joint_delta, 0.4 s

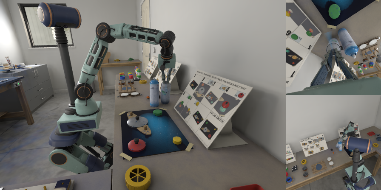R joints -12 24 -43 85 46 86 71, 545 -27 1026, 16 48 -86, -95 31 0, 10. Torso joints 221. Base. Camera 254 -898 1256, 15 93 -34, 99 -17 -3

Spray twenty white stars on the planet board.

R499500501498498500503490 B500500500
